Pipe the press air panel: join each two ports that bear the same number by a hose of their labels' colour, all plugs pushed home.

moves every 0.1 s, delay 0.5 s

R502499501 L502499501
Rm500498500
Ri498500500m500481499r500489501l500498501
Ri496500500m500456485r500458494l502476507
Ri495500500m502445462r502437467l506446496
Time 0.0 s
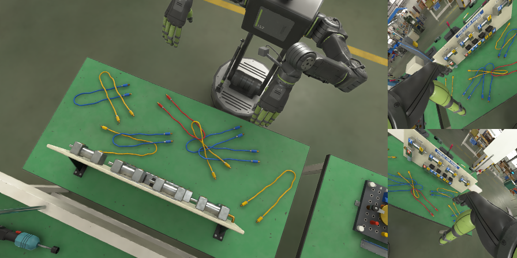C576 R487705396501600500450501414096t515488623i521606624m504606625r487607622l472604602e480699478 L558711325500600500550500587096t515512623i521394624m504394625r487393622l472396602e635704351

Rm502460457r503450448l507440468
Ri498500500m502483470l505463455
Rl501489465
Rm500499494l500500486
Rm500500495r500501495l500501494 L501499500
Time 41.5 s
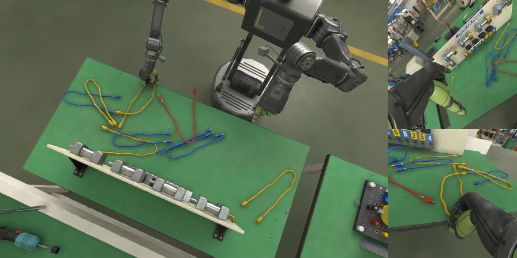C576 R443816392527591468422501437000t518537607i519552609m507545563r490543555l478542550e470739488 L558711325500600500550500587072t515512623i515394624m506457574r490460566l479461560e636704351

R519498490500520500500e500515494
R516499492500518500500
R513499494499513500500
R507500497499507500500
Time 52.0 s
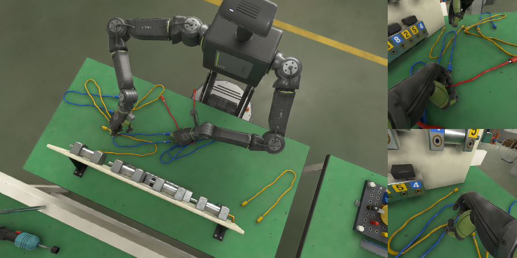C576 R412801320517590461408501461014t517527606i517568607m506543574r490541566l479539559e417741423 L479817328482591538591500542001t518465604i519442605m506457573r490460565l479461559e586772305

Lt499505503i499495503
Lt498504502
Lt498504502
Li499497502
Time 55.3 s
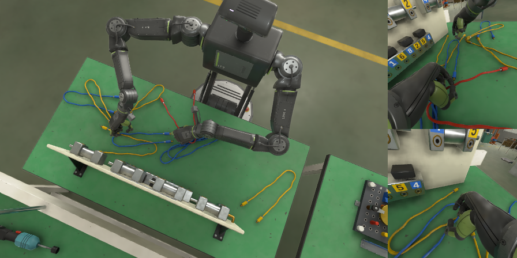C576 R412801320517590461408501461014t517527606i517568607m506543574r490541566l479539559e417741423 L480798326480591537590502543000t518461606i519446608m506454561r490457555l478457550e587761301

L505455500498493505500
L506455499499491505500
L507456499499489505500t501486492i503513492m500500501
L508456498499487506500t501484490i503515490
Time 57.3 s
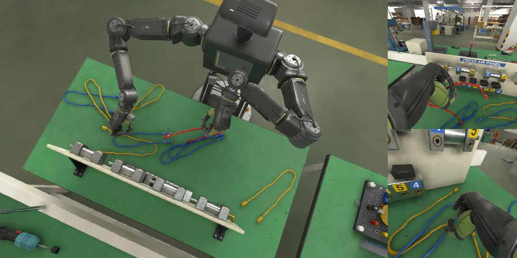C576 R412801320517590461408501461014t517527606i517568607m506543574r490541566l479539559e417741423 L509727307439575473476515596000t518460607i519446609m506455563r490457556l478458550e596705305

L530501483504471505500e503474522
L530501483504472505500e501476522
L528502484504473505500e500480520
L527503484504475504500e498484517
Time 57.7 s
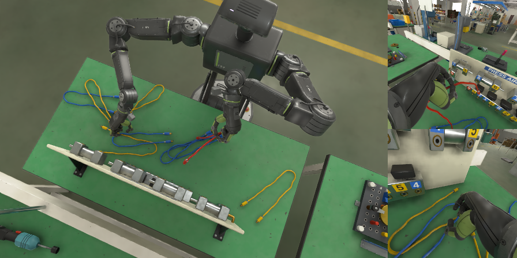C576 R412801320517590461408501461014t517527606i517568607m506543574r490541566l479539559e417741423 L521727299449573455438505578000t518460607i519446609m506455563r490457556l478458550e600692313

L522503487503480503500t503477482i505522482e497487514
L516501491501486503500t503480486i505519486m500500499e497493508
L510501496501492502500t502484490i504515490m500499499r499500499e498498503
Lt501487492i503513492e498500500
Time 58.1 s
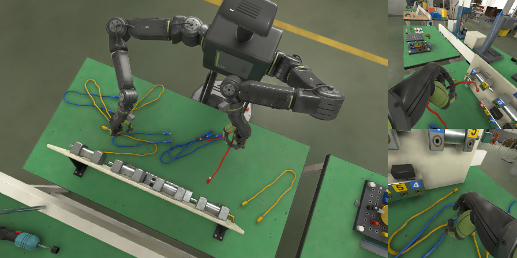C576 R412801320517590461408501461014t517527606i517568607m506543574r490541566l479539559e417741423 L534728291466573440411496545000t518460607i519446609m506455563r490457556l478458550e601681322

hold
Li503513491
Lm500501501
Lr500500501
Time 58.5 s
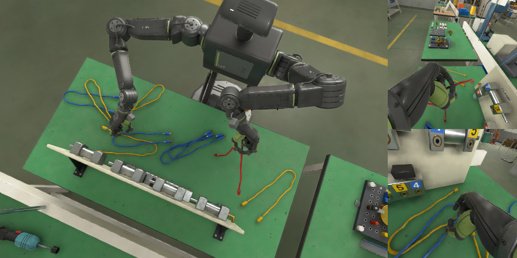C576 R412802320517590461408501461014t517527606i517568607m506543574r490541566l479539559e417741423 L543729285479574436403490520000t518460607i519446609m506455562r490457556l478458550e601678326

hold
hold
hold
hold
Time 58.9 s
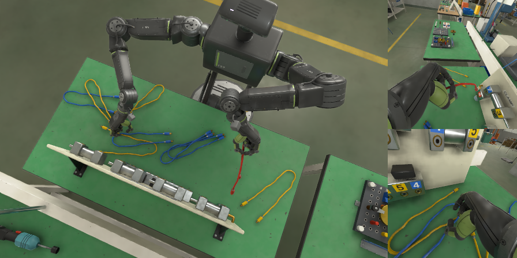C576 R412801320517590461408501461014t517527606i517568607m506543574r490541566l479539559e417741423 L543729285480574436402490519000t518460607i519446609m506454562r489457555l478458550e601678326

hold
hold
hold
hold
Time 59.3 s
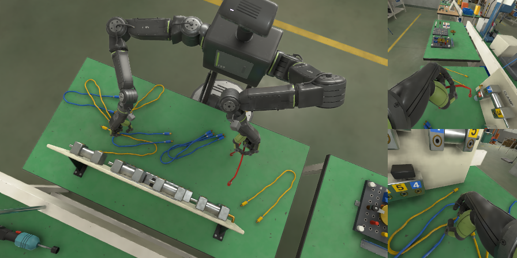C576 R412801320517590461408501461014t517527606i517568607m506543574r490541566l479539559e417741423 L543729285480574436402490519000t518460607i519446609m506455563r490457556l478458550e601678326

hold
hold
L498499500500498500500
L493500499500495501500e484496505
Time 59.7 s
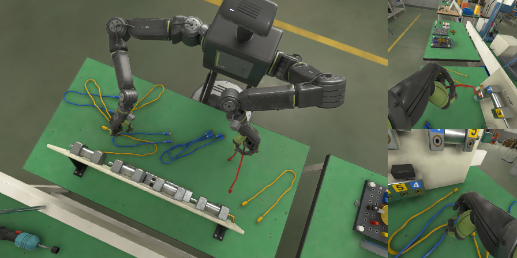C576 R412801320517590461408501461014t517527606i517568607m506543574r490541566l479539559e417741423 L543729285480574436402490519000t518460607i519446609m506455563r490457556l478458550e601678326

L482501496501491503500e469495508
L474504494502487504500e461502502
L476514497503488505500t501486490i503514490e465509495
L484524501503491505500t502483488i504516488
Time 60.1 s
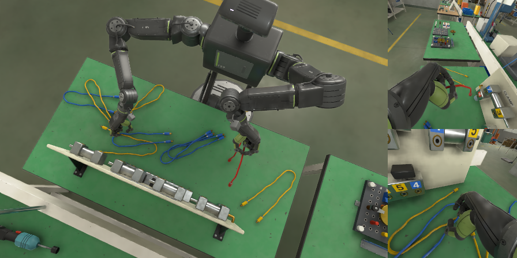C576 R412801320517590461408501461014t517527606i517568607m506543574r490541566l479539559e417741423 L543729285480574436402490518000t518460607i519446609m506455563r490457556l478458550e600678326

L497530508503495503500t502481486i504518486
L508533514t501485490i503515490m500499499r500500499e499511487
L514531520501501500500t501487491i503513491
L516527523502502498500
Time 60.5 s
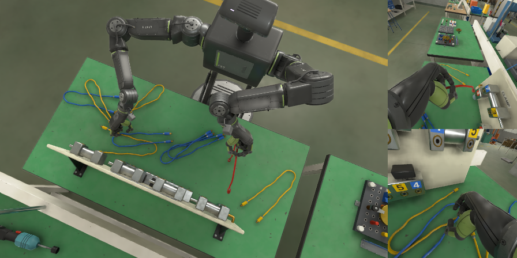C576 R412801321517590461408501461014t517527606i517568607m506543574r490541566l479539559e417741423 L534731283487575435401485503000t518460607i519446609m506455563r490457556l478458550e586678327

L519522526503504497500t501486490i503514490m500500501
L521520527503505497500t502483489i504516489
L522519527502505497500t501486491i503514491
L522520526503505497500t502483489i504516489
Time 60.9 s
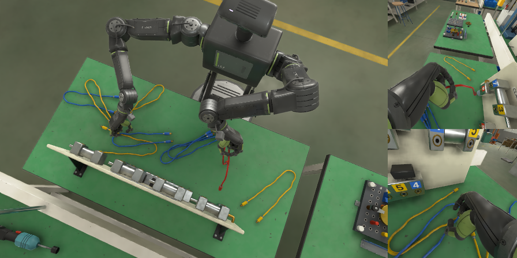C576 R412801320517590461408501461014t517527606i517568607m506543574r490541566l479539559e417741423 L533745287488577437402482497000t518460607i519446609m506455562r490457556l478458550e584682322

L520523524503504496500t502481486i504518486
L518527522503504496500t503479484i505520484
L517530520504504497500t503479485i505520485e491507495
L516530518504504497500t502483489i504516489m500500499e490509494
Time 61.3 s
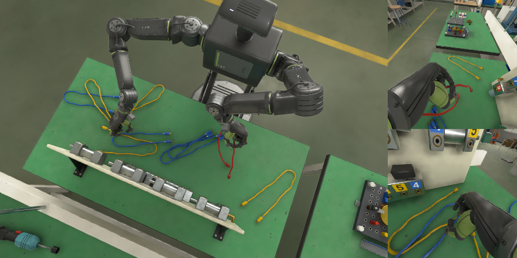C576 R412801320518590461408501461014t517527606i517568607m506543574r490541566l479539559e417741423 L541755298488579440401486502000t518460607i519446609m506454563r490457555l478458550e588683321

L516532516504503497500t502481487i504518487e488516489
L515533514504503497500e487523484
L514534512504504496500t501486490i503514490r500499499e489533478
L512535510504505496500t501487491i503513491e489538477
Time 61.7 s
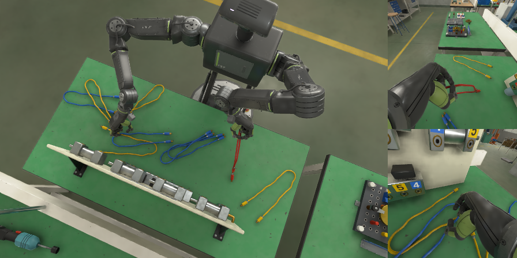C576 R412801320517590461408501461014t517527606i517568607m506543574r490541566l479539559e417741423 L549767309488582444401491509000t518460607i519446609m506454563r490457555l478458550e586685320

L511536508504505497500e492542477
L511536506504505497500r500500501e493540481
L510538505504505497500m500500501e492539485
L508537504504504498500t501485490i503514490e497542486
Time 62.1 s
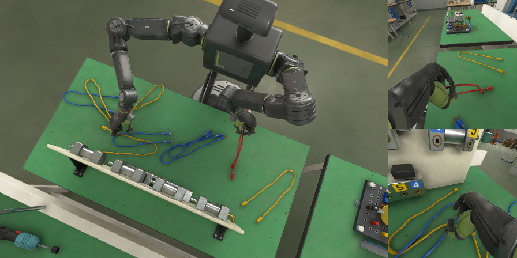C576 R412801320517590461408501461014t517527606i517568607m506543574r490541566l479539559e417741423 L555781315489586450401495514000t518460607i519446609m506454562r490457555l478458550e581695313

L506535502502502499500t502483488i504516488e497540489
L505532500t502484489i504516489r500500499e498537492
L503524500t501486490i503514490e500530494
L502515500t501486491i503514491e503522496
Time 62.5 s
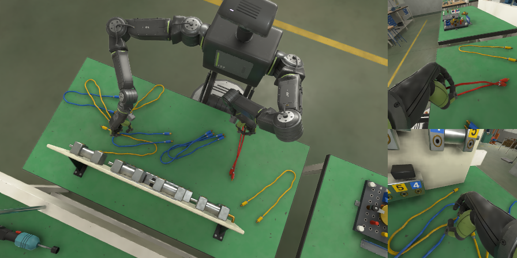C576 R412801320517590461408501461014t517527606i517568607m506543574r490541566l479539559e417741423 L559798319490589456402499521000t518460607i519446609m506454562r490456556l478458550e578712304

L501507500i503513491
hold
Lt501487491
hold
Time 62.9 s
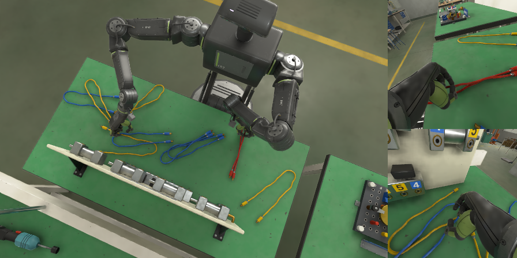C576 R412801320517590461408501461014t517527606i517568607m506543574r490541566l479539559e417741423 L561813319490591459403500524000t518460607i519446609m506455563r490456556l478458550e577728300

Lt501487492r500500501
Lt501493494i502507494m500500502r500501502l500501501
L502500501t500504498i500496497m500502507r500502506l501501503
Lt499512500i498488498m500501508r500501506l501503506
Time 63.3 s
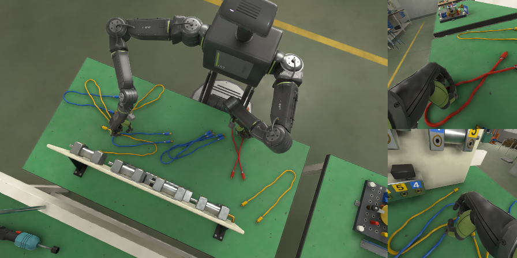C576 R412801320517590461408501461014t517527606i517568607m506543574r490541566l479539559e417741423 L561816319490590459403500524000t518460607i519446609m506455563r490457555l478458550e578731300

Lt499514501i498486500r500501504l501502507
Lt499510501i498491501m500500502r500500502
Lm500501504r500500502
Lr500500502l500500502
L501498500r500500502
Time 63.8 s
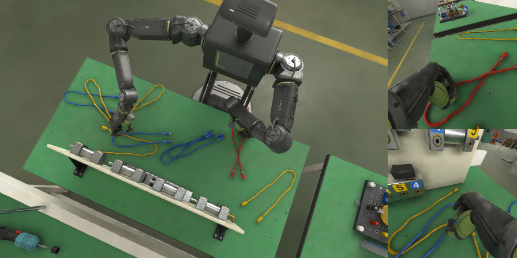C576 R412801320517590461408501461014t517527606i517568607m506543574r490541566l479539559e417741423 L562816319490590459403500524000t518462605i519444607m506456567r490458559l478459553e578731300

L501493500
L500487498r500501501
L497476491r500501501
L494467482
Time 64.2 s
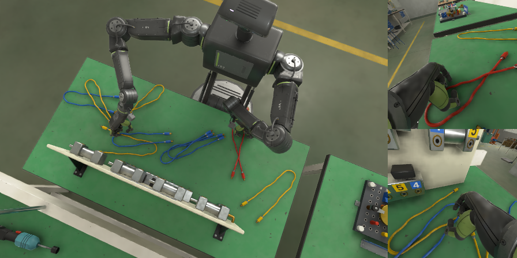C576 R412801320517590461408501461014t517527606i517568607m506543574r490541566l479539559e417741423 L562816319490590459403500524014t517474607i517432608m506457573r490458563l479461559e578731300

L489469470502501503500
L485476460503503505500
L483484454502504506500
L483490452501504505500
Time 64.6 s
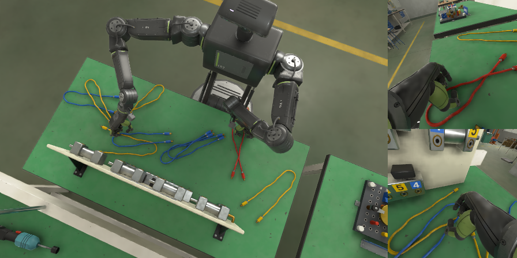C576 R412801320517590461408501461014t517527606i517568607m506543574r490541566l479539559e417741423 L561812318490591459403500524014t517474607i517432608m506457574r490459565l479461560e580726300

L482496452498504502500
L482501453495504499500e491501500
L484511458493504498500
L487519466492504497500
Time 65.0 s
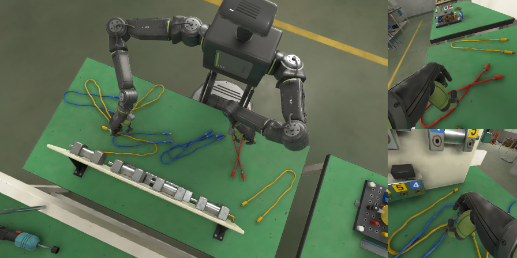C576 R412801320517590461408501461014t517527606i517568607m506543574r490541566l479539559e417741423 L555800304485591461404495526014t517474607i517432608m506457574r490459566l479461560e594716301

L493521480493503497500
L498517492
L500510499
hold
